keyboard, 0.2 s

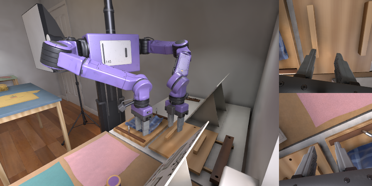R -1 355 530, 0 100 0, -59 0 81, 42. L 156 356 552, 0 100 0, 59 0 -81, 42. Base. Camera 1239, -1 32 95, 100 3 0

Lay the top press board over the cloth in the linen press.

R> d40 f7 w10 q4 L> d45 f7 s1 q5
